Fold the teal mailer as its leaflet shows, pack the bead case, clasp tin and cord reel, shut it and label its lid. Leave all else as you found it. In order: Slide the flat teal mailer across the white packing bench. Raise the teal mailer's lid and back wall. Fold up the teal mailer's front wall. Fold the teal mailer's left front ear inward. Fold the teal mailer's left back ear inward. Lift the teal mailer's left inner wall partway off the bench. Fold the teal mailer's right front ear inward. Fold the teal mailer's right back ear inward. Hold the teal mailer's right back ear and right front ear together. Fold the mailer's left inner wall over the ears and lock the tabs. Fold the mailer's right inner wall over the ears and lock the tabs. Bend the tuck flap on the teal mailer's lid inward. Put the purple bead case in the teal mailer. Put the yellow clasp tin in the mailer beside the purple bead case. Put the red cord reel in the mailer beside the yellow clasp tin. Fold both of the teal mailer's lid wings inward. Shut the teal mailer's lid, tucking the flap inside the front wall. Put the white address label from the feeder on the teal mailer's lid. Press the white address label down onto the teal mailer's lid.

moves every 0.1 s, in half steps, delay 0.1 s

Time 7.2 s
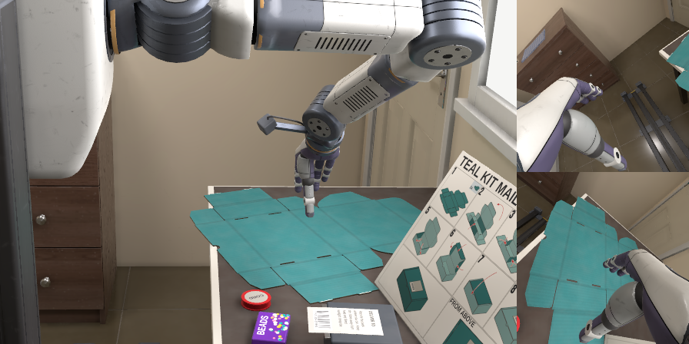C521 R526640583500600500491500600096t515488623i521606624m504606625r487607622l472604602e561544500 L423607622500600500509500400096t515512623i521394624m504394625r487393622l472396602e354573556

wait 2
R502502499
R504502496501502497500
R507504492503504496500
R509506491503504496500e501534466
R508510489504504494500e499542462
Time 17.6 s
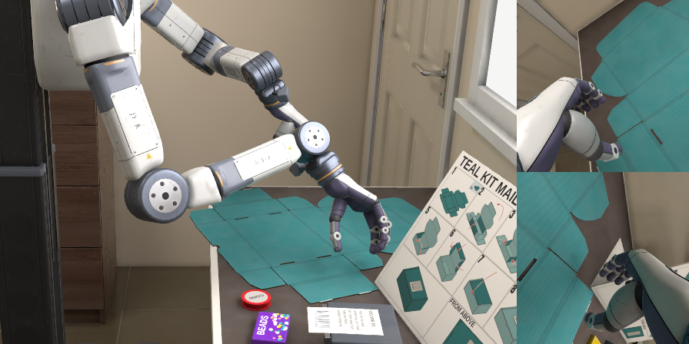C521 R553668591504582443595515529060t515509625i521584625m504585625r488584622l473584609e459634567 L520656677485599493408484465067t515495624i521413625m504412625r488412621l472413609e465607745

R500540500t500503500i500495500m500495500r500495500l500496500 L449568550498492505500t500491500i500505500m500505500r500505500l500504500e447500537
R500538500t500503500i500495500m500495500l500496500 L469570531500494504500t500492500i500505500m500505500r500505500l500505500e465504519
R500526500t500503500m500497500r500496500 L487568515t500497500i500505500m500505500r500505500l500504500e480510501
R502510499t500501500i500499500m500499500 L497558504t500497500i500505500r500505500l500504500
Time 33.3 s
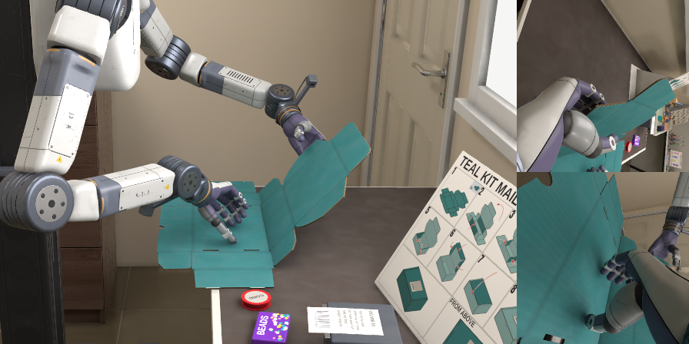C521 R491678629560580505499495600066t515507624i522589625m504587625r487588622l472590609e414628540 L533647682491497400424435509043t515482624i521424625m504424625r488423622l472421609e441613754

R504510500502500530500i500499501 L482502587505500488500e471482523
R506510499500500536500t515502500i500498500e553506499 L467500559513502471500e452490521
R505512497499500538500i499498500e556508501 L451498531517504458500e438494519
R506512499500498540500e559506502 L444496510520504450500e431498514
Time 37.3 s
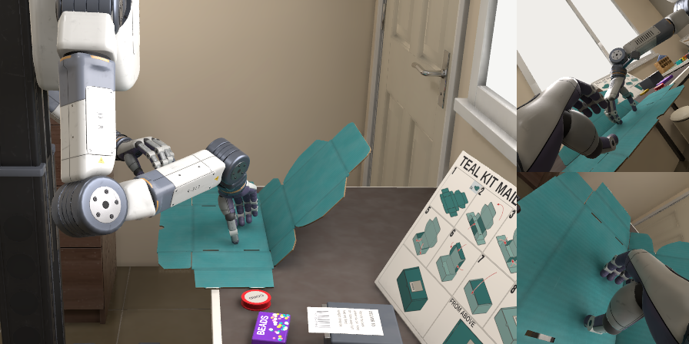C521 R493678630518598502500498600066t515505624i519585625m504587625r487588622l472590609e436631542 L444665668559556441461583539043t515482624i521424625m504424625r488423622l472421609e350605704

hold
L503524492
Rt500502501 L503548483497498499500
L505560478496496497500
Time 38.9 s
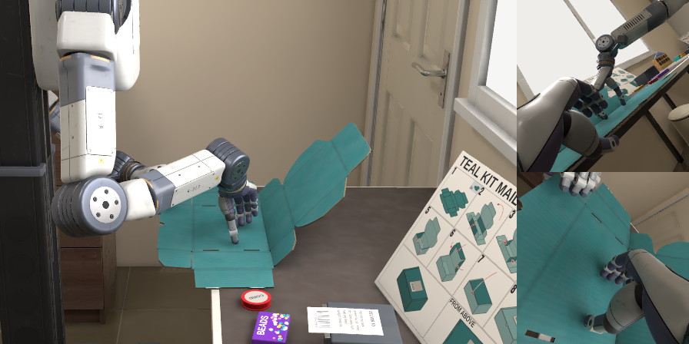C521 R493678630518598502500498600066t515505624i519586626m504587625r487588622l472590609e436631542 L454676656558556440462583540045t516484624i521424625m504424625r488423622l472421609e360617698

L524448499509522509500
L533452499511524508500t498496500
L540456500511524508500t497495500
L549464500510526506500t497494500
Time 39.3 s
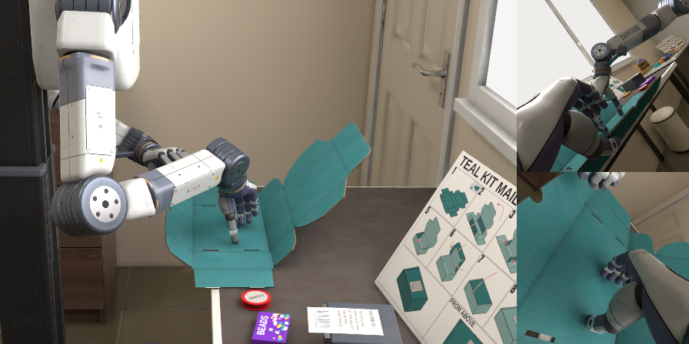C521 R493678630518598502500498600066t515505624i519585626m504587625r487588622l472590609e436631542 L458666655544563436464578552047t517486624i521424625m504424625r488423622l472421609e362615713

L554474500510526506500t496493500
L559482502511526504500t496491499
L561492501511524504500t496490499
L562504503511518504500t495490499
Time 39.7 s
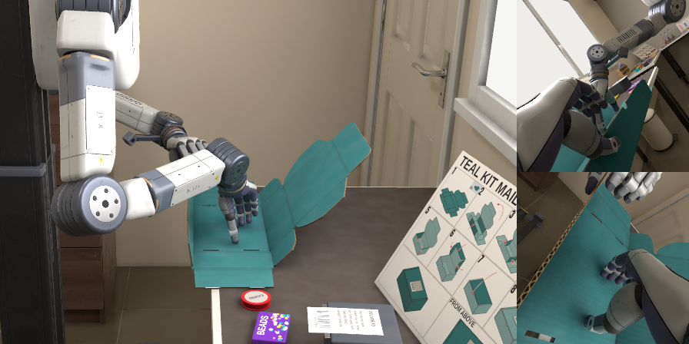C521 R493678630518598502500498600066t515505624i519585626m504587625r487588622l472590609e436631542 L467662656530569434472573563047t517486625i521424625m504424625r488423622l472421609e375620729

L560514504511510504500t494490499
L557524503508504503500e562524512
L547526501505502502500t493496499
L514510502500500500500t493499499
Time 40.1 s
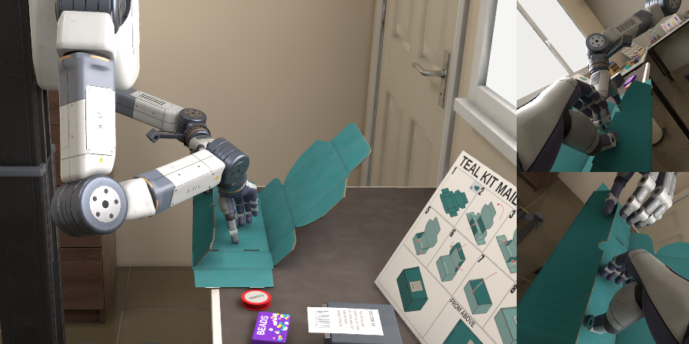C521 R493678630518598502500498600066t515505624i519585626m504587625r487588622l472590609e436631542 L478665656523574436474568569037t516476624i521424625m504424625r488423622l472421609e392626735

L478488500496498497500t493502500
L454482498493494495500t493503500
L446488500491488495500t495505500
L442502500488480495500t497506500
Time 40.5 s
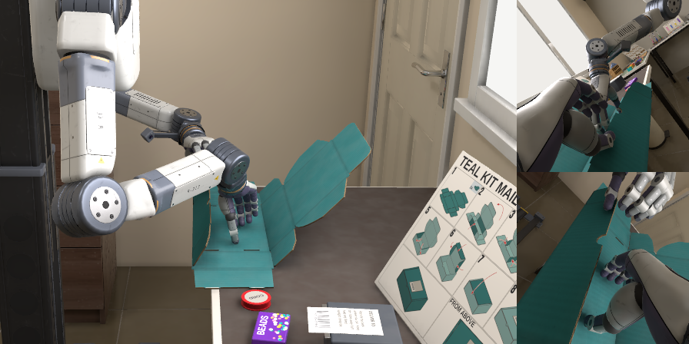C521 R493678630518598502500498600066t515505624i519586626m504587625r487588622l472590609e436631542 L472662655526571435474571566037t512476624i521424625m504424625r488423622l472421609e387624735

L441510502488476495500t499507500m500499500
L443508510491478495500t500505500
L448498521496484497500t502504500i500499500r500499500l500499500
L462484536506496504500t504501500
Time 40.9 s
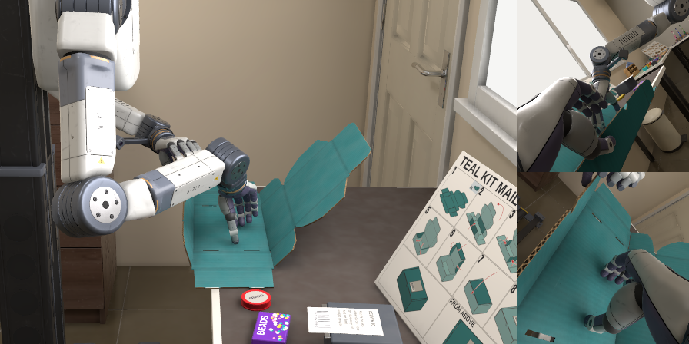C521 R493678630518598502500498600066t515505624i519586626m504587625r487588622l472590609e436631542 L460662657539565435467576556045t511483624i521424625m504424625r488423622l472421609e368617725

L475474548519508511500t504501500i500498500m500498500r500498500l500498500e492446573
L486466554527516514500e522442612
L493464553529520514500t501502500i500498500m500498500r500498500l500498500e540436623
L495462554530522516500e553430621
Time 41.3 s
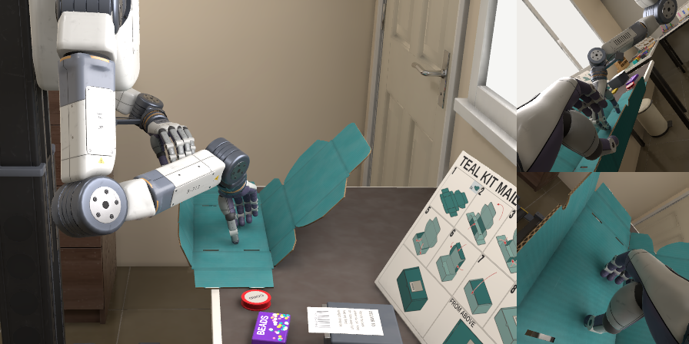C521 R493678630518598502500498600066t515505624i519585626m504587625r487588622l472590609e436631542 L454657667531576442466565568048t515485624i521422625m504422625r488421622l472419609e364606736

L495464549528520515500e558430605
L497478530519514511500e539454566
L501492511e517482525
Le502498504
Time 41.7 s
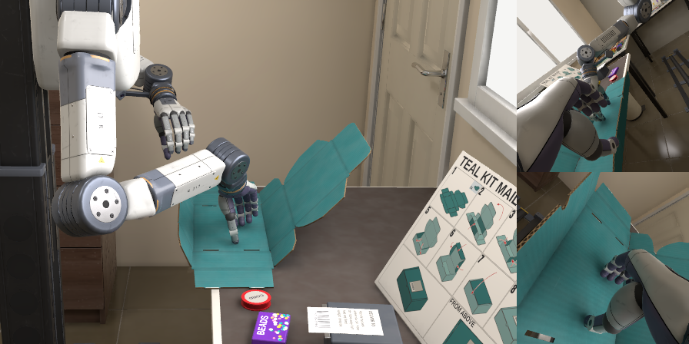C521 R493678630518598502500498600066t515505624i519585626m504587625r487588622l472590609e436631542 L452651675517587453470550581050t515486624i521421625m504421625r488420621l472418609e374593756

hold
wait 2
Lt500500501
Lt515493501i501489500m499495501r500499500
Lt542471493i502472496m499477503r499488501l499496499
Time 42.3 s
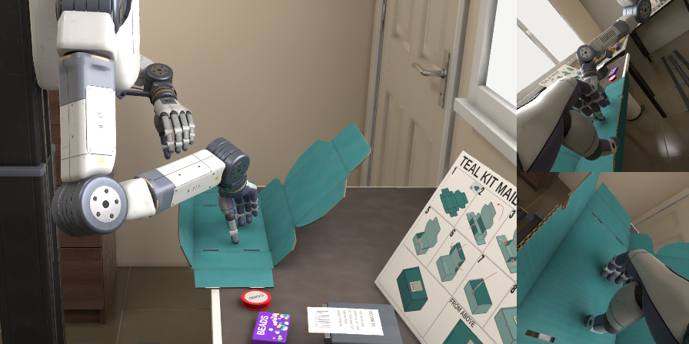C521 R493678630518598502500498600066t515505624i519585626m504587625r487588622l472590609e436631542 L452651675517586453470550581051t518485625i521418625m504420625r488420621l472418609e374593757

Lt553449477i504451483m500454496r497465496l496489497
Lt536435461i504453477m501440481r496447484l491472488
Lt503437456i503471482m501452476r496455480l490465479
Lt485458470r498476485l493476484
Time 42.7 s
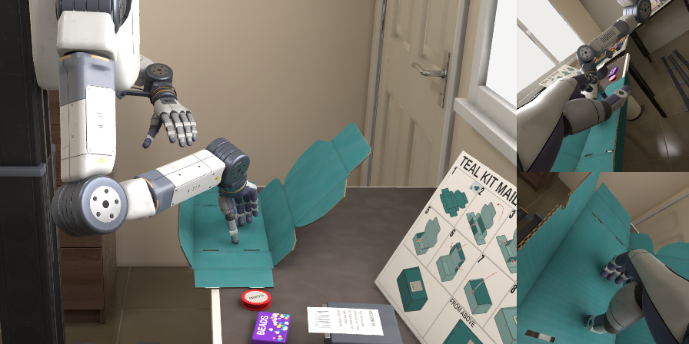C521 R493678630518598502500498600066t515505624i519585626m504587625r487588622l472590609e436631542 L452651675517586453470550581041t573416587i526364605m504356611r483368609l464391598e374593757

Lt486482488i501493492m500495495r499490491l497489490
Lt491497501i501498499m500507506r500496496l499496495
Lt495507510i502510509m500554522r501524515l500505504
Lt490514516i503520516m501598498r505579513l506544517
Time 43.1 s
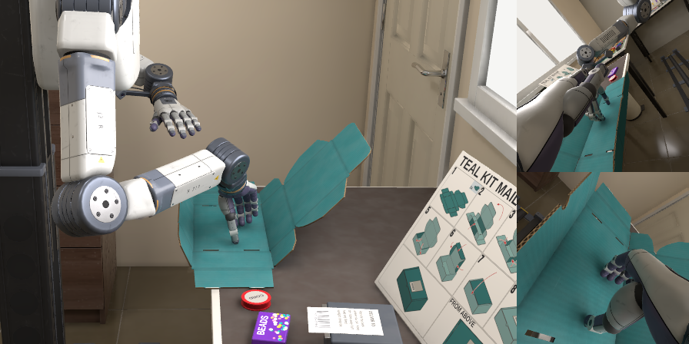C521 R493678630518598502500498600066t515505624i519585626m504587625r487588622l472590609e436631542 L452651675517586453470550581021t556400579i527362603m504366617r483364606l461380589e374593757

Lt482519516i502521515m501594456r507600474l515579496
Lt480516509i501520511m499553443r506570444l515571462
Lt486511506r503524447l517534454
Lt494502498l505504472
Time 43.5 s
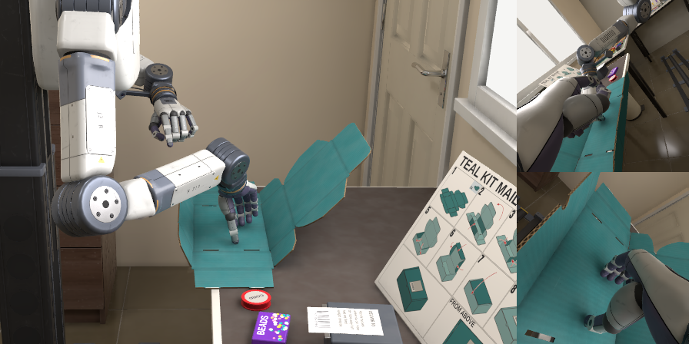C521 R493678630518598502500498600066t515505624i519585626m504587625r487588622l472590609e436631542 L452651675517586453470550581000t536418594i529386619m505460574r490463573l478462573e374593757

Lt498502500m500500493l499500490
L502506504503500501500t499502501m500499495l500500495
L501528529513504505500t500503501
L498554555526506507500
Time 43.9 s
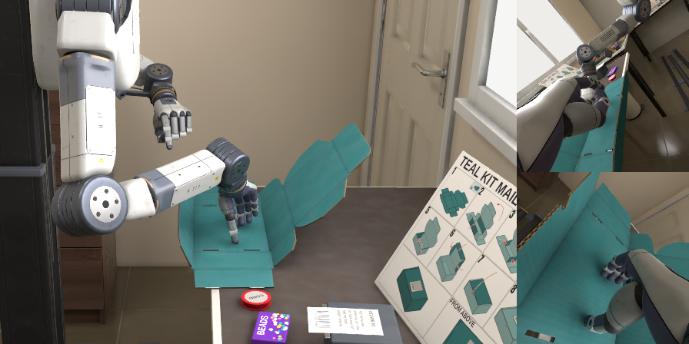C521 R493678630518598502500498600066t515505624i519585626m504587625r487588622l472590609e436631542 L452652676517587454470549582000t533421595i529390621m505460565r491463559l478463555e374593757

L497568571534508510500
L495570572535508512500
L498572559532508511500t499500500
L503572543527508509500
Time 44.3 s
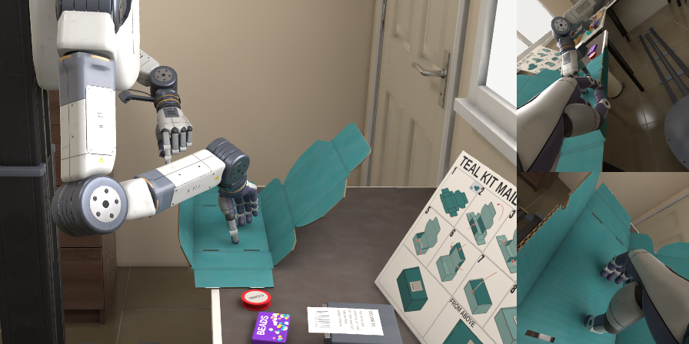C521 R493678630518598502500498600066t515505624i519585626m504587625r487588622l472590609e436631542 L450666691508596474472527592000t533422594i529390621m505460564r491463559l478463554e380589763

L515556522
L528534506505502502500
L538506508
L546488517
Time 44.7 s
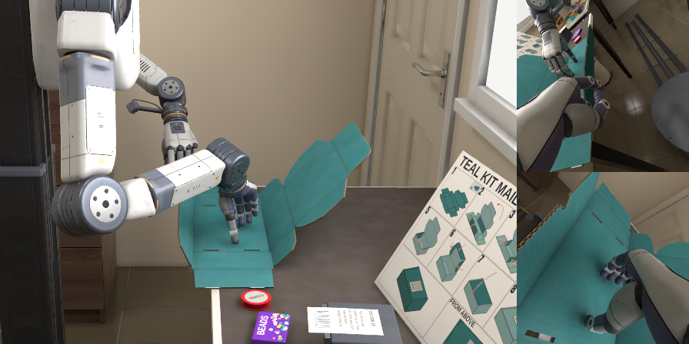C521 R493678630518598502500498600066t515505624i519585626m504587625r487588622l472590609e436631542 L453676695505598483474518595000t532422594i529390621m505460564r491463559l478463554e386594763

L554482518
L560486508
L562488494i499500501
L561492483
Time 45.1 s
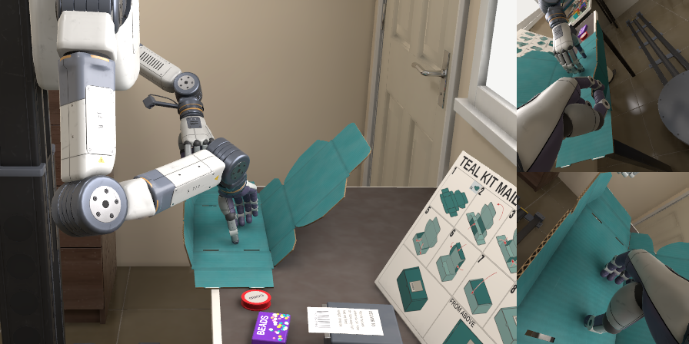C521 R493678630518598502500498600066t515505624i519585626m504587625r487588622l472590609e436631542 L465672697505598483475518595000t532422594i530390621m505460564r491463559l478463554e394598764

L556490473505498502500i498500500
L548490461508500503500i498499499
L533486450511500504500
L522484445513500505500
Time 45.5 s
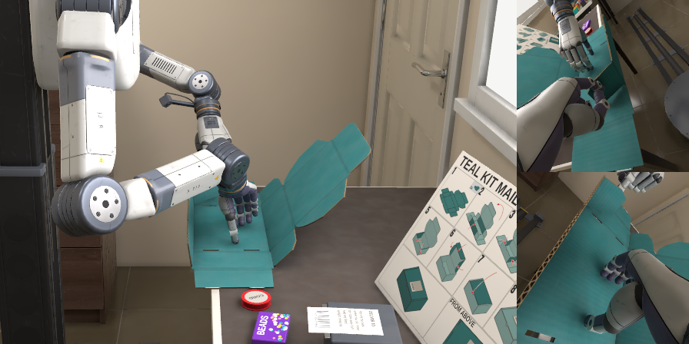C521 R493678630518598502500498600066t515505624i519585626m504587625r487588622l472590609e436631542 L474670690503599488474513596000t532422594i528392622m505460564r491463559l478463554e402607760

L507486441515498504500
L497490439513498503500
L484498441511500504500i500498499
L475504445511500504500i501497499
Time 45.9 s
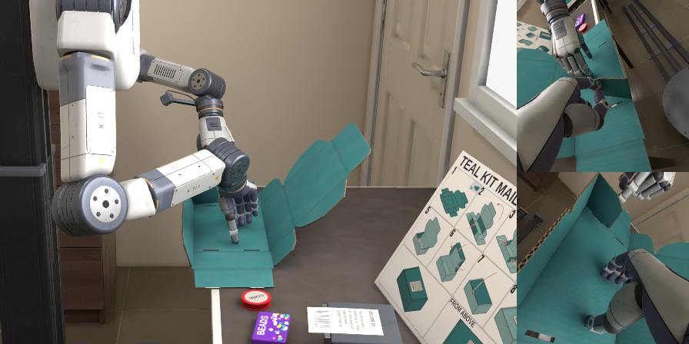C521 R493678630518598502500498600066t515505624i519585626m504587625r487588622l472590609e436631542 L474668680501600496474504596000t532422594i528391621m505460564r491463559l478463554e406613756

L465512451513500505500
L463514460515500504500
L475510477511500504500i501499500
L490504489i501500500
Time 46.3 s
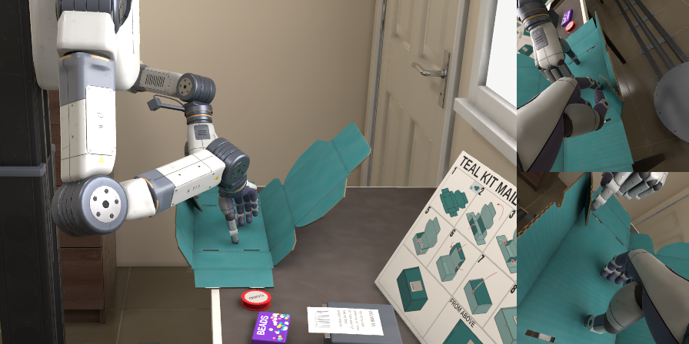C521 R493678630518598502500498600066t515505624i519585626m504587625r487588622l472590609e436631542 L467670671499600506473494596000t532422594i528389621m505460564r491463559l478463554e405620749

hold
hold
Li501501501
L510488506
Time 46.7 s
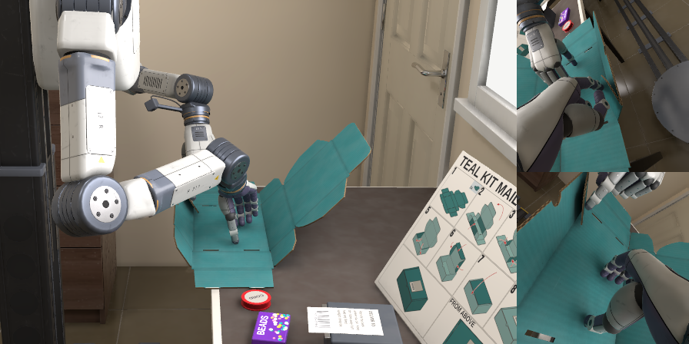C521 R493678630518598502500498600066t515505624i519585626m504587625r487588622l472590609e436631542 L466670671498600506473494596000t532422594i529389621m505460564r491463559l478463554e405621747

L523462520
L537446535497500499500i501499500e525482528
L546448549492500497500i500501500e521470539
L550462565485500496500i500500499e507452550
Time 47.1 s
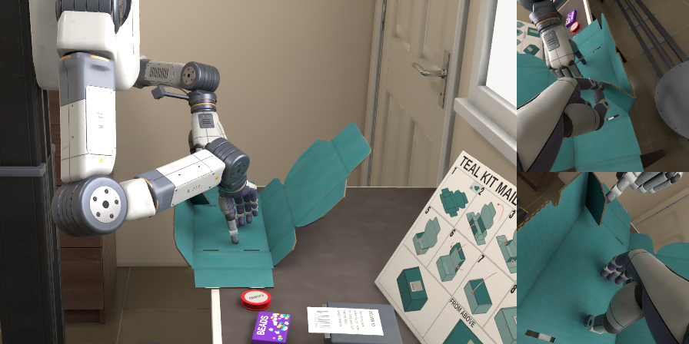C521 R493678630518598502500498600066t515505624i519585626m504587625r487588622l472590609e436631542 L471662676499600505473495596000t532422594i530389622m505460564r491463559l478463554e408619751

L554476583478500495500e497438557
L560486595472500494500i499500500e490438552
L564490598470500493500e491454536
L568496593470500493500e500480513
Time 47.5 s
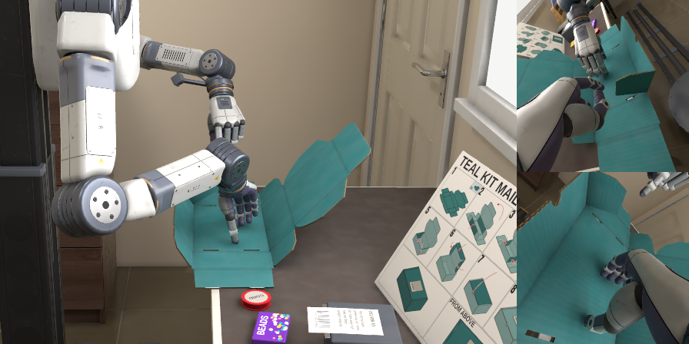C521 R493678630518598502500498600066t515505624i519585626m504587625r487588622l472590609e436631542 L482657692503599489474512596000t532422594i529390621m505460564r491463559l478463554e408608761

L574508586472500494500
L580524572477500494500
L584540561482500495500
L586552547487500495500
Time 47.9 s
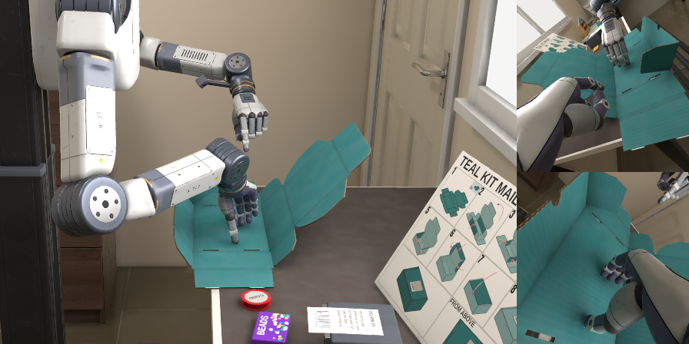C521 R493678630518598502500498600066t515505624i519585626m504587625r487588622l472590609e436631542 L499660710508595469475532591000t532422594i528390622m505460564r491463559l478463554e414611760

L588560535489500496500
L581568511493500499500
L573574484
L557572461
